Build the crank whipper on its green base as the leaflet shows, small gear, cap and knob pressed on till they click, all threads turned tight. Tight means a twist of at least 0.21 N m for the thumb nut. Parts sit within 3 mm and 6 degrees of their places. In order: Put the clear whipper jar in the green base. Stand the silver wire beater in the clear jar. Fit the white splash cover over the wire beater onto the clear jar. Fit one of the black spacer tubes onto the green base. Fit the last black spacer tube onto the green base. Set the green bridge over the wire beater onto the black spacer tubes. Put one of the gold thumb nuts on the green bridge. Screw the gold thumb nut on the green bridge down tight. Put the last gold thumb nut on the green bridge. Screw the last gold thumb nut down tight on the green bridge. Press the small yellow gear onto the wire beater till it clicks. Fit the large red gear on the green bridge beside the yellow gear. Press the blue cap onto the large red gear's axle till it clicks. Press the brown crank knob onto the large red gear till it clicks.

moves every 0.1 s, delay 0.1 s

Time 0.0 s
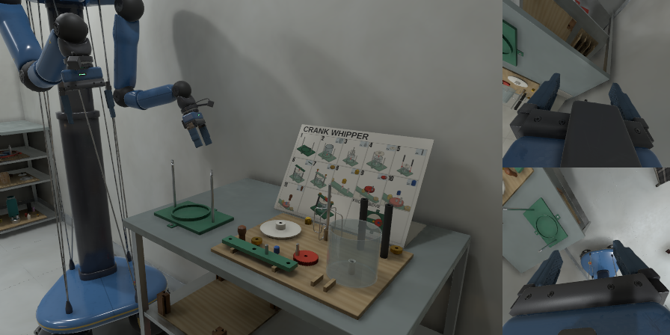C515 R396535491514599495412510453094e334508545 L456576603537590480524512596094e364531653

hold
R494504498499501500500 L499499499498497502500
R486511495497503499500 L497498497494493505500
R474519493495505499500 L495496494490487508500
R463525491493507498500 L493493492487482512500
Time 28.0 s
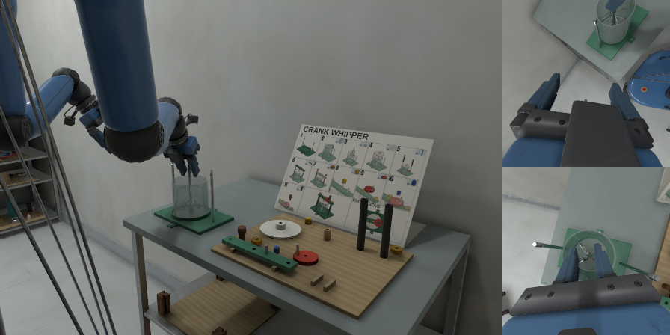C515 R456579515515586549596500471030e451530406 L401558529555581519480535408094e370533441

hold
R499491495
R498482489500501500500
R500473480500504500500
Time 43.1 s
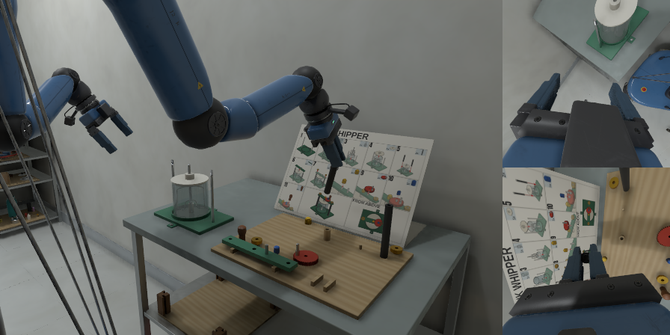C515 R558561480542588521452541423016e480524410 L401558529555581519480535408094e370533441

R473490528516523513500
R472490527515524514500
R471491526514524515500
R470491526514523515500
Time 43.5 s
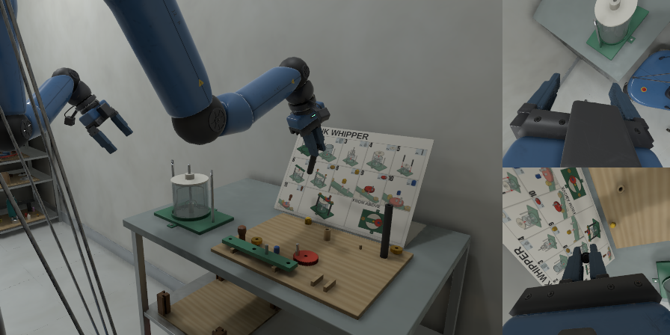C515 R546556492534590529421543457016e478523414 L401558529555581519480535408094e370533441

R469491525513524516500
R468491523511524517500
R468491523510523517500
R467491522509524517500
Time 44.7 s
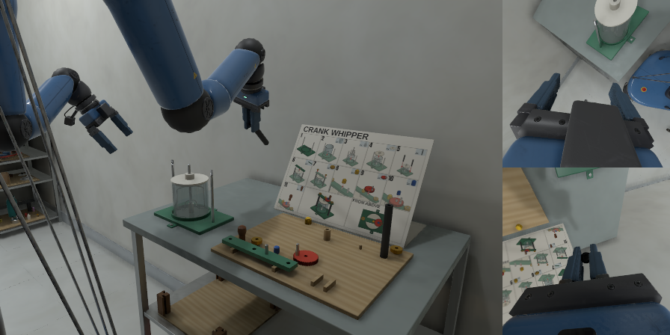C515 R501545520501590543429470563016e471519425 L401558529555581519480535408094e370533441

R461492511499524520500
R460492510498523520500
R460492509497523521500
R460492507495523521500
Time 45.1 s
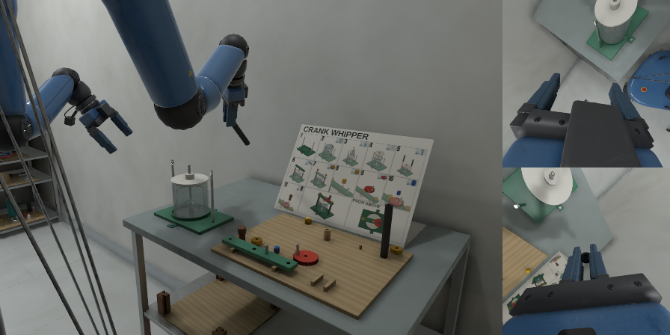C515 R483541525489589544467455583016e467518429 L401558529555581519480535408094e370533441

R460493506494523520500
R459494505493523519500
R459494503492523519500
R459495501491522520500
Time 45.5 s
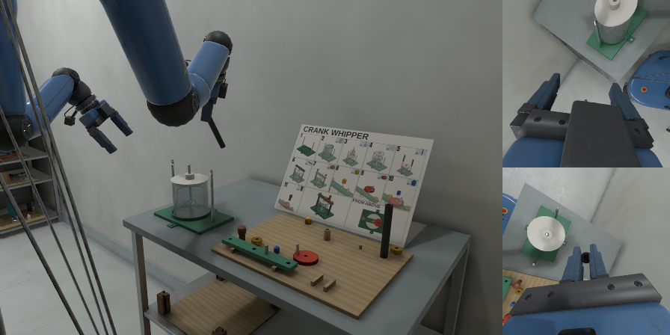C515 R465539528477588541512460591016e463517431 L401558529555581519480535408094e370533441

R460496500490522519500
R461498499488522518500
R463501499488521517500
R472507498491516513500
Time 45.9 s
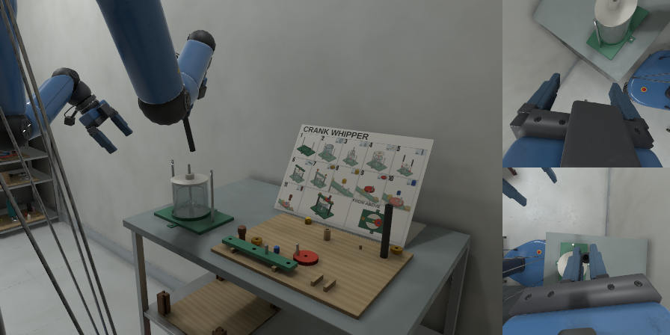C515 R447537528465586537551484585016e459517433 L401558529555581519480535408094e370533441

R482510498494509508500
R492507498497504504500
hold
hold
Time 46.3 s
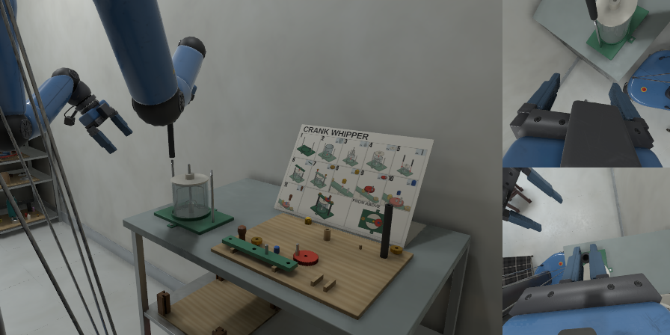C515 R438540527460585534565500576016e456518432 L401558529555581519480535408094e370533441

hold
R500501501
R500504501
R500505500
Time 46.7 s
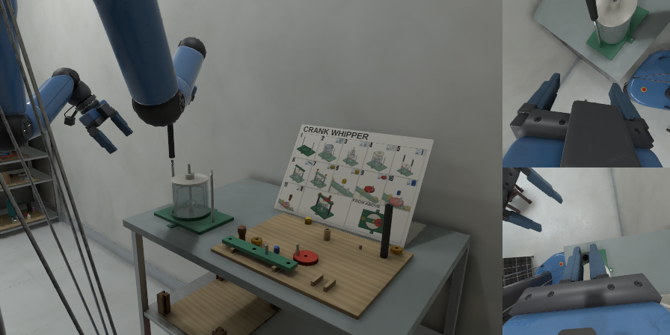C515 R438541527460585535565500576016e456518432 L401558529555581519480535408094e370533441

R500506499
R500507499
R500508500
hold
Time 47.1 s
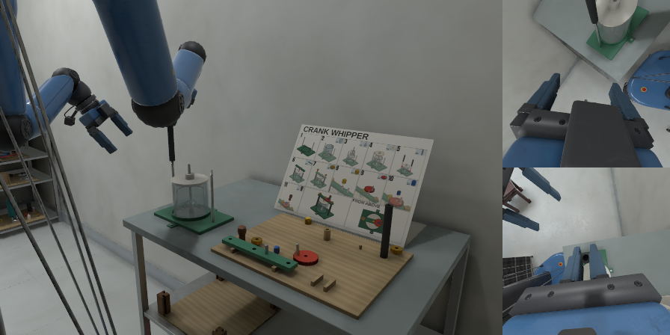C515 R438543527460585535565500576016e456518431 L401558529555581519480535408094e370533441

hold
hold
hold
R500509499
R500519499
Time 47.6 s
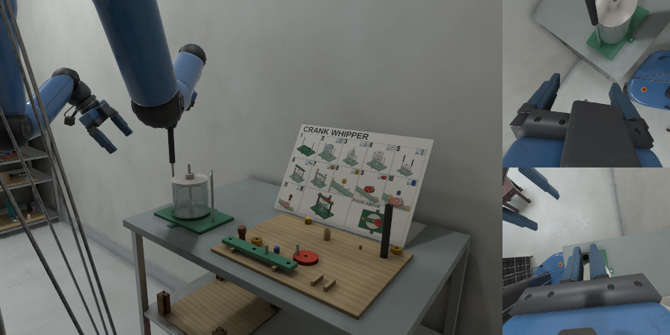C515 R438545528460585535565500576016e456518431 L401558529555581519480535408094e370533441

R500529500
R500536500
R500541500
R500543500
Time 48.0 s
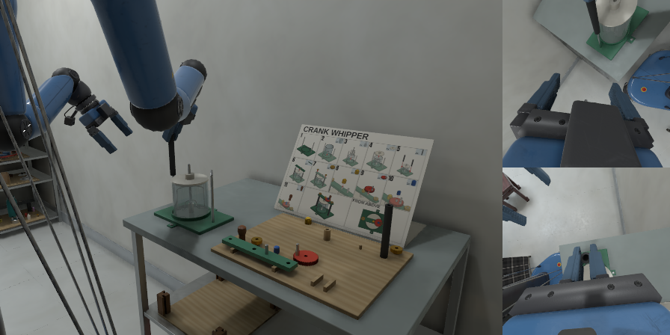C515 R438557527459585534565500576016e456520428 L401558529555581519480535408094e370533441

R500542500
R500539500
R500531500
R500522499
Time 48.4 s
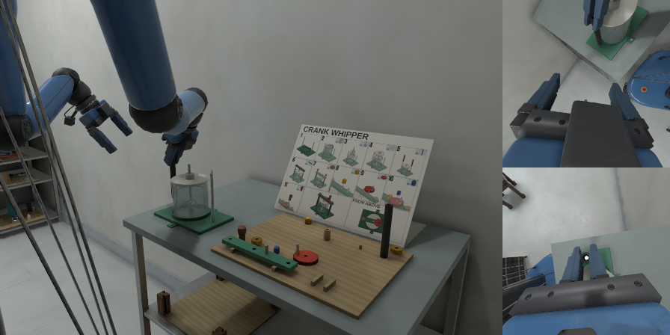C515 R438576528459585534565500576016e456520428 L401558529555581519480535408094e370533441

R500512499
R500505500
R500501500
hold
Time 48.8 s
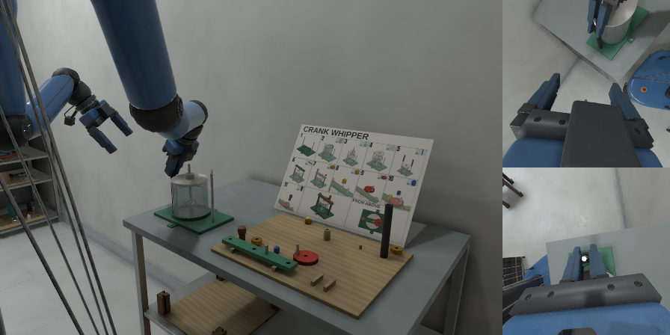C515 R438582528460585535565500576016e456520428 L401558529555581519480535408094e370533441

hold
R500500500499500500518
hold
hold
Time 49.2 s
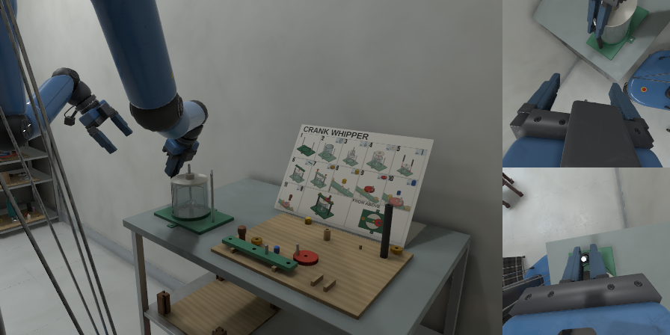C515 R438582528460585534565501576016e456520429 L401558529555581519480535408094e370533441

hold
hold
hold
hold
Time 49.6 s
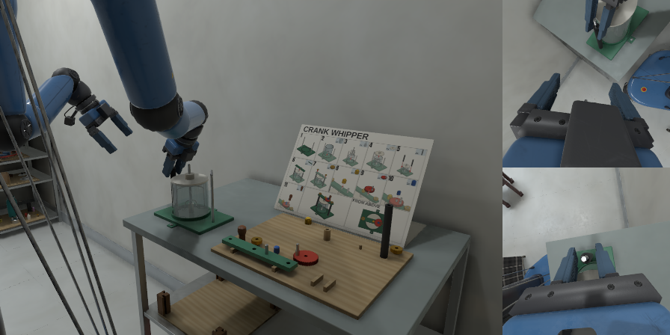C515 R438582528460585534565501576034e456520429 L401558529555581519480535408094e370533441

hold
hold
hold
R504491496500501500500
R510480491
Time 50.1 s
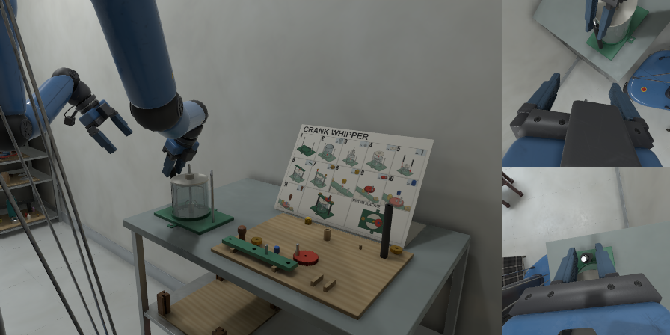C515 R438582528460585534565501576034e456520429 L401558529555581519480535408094e370533441

R518472484499504499500
R526466480498507499500
R532467476497508499500
R536471474496509499500
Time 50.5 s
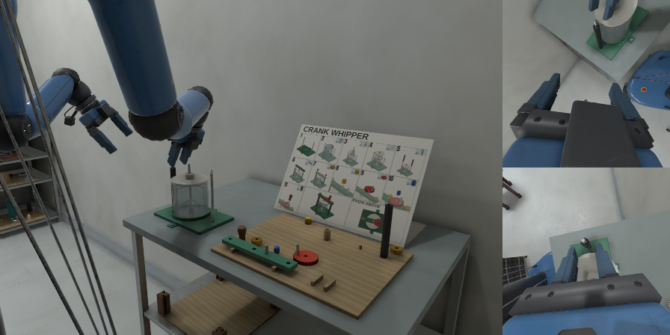C515 R446571522463586535570501572034e458524421 L401558529555581519480535408094e370533441

R539477472495511499500
R540481472496512498508
R542484471496512498500
R544488470496513499500
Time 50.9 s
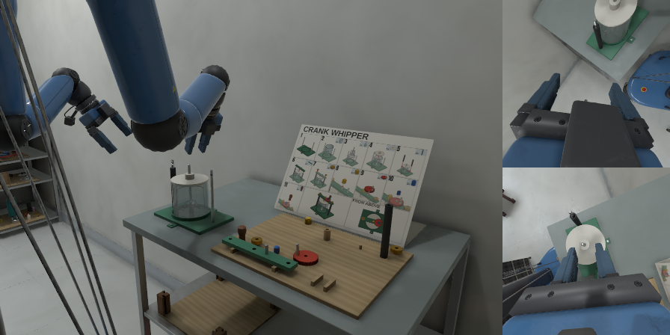C515 R463560510470588536580503559034e461527413 L401558529555581519480535408094e370533441

R544491470496514499500
R545493470497514498500
R546495470497514498500
R546496471497514498500
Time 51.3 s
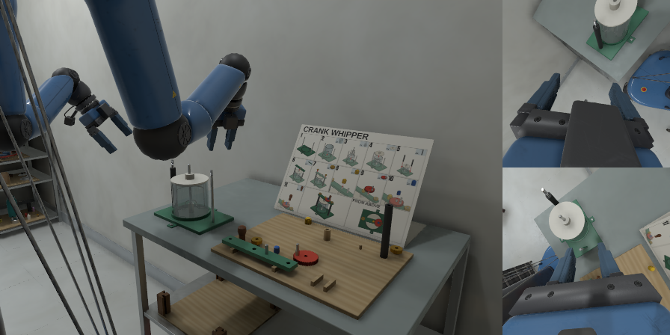C515 R482555496479591537591504542042e464529406 L401558529555581519480535408094e370533441

R545498471498514498500
R546500470498514498500
R546501471498515498500
R546502471499515498500
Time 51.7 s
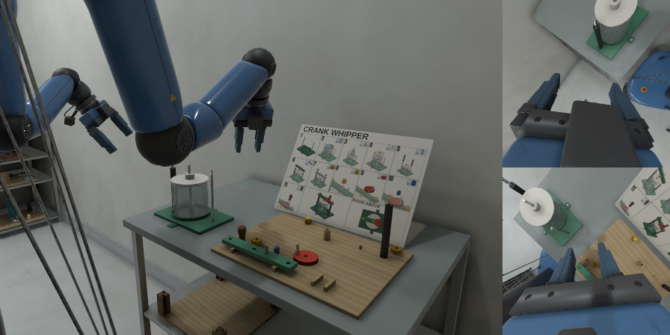C515 R502554483490592537598502521042e466530401 L401558529555581519480535408094e370533441

R546502471499515498500
R546503471500515498500
R546504472501515498500
R546506472500515498500
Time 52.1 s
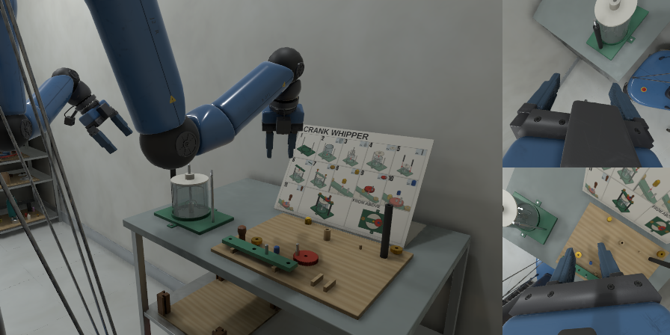C515 R523555471501592538600500498042e469530397 L401558529555581519480535408094e370533441

R546507473501515498500
R546507473502515498500
R547508473502516498500
R547509474502516498500
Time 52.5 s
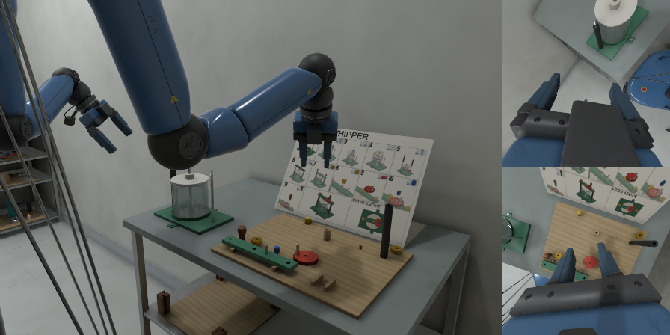C515 R543558459511592539597499475042e473530395 L401558529555581519480535408094e370533441

R547511475503516498500
R547513477504516498500
R546517480504517498500
R543520484504517498500
